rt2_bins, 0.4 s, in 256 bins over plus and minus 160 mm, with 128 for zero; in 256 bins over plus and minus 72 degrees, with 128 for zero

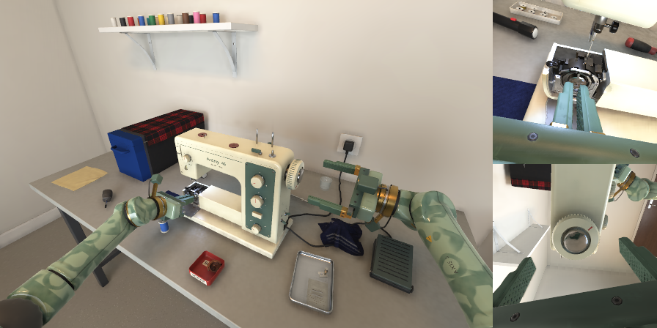R 671 -1 249, 22 98 0, -92 21 -33, 110. L 704 412 66, 90 -21 -39, -22 -98 0, 7. Base. Head 19 29. Camera 190 29 550, 83 28 -49, 32 -95 0

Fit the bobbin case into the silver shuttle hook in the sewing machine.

0 128 128 128 128 128 128 0 132 126 126 129 128 128 235 128 128 128 128 128
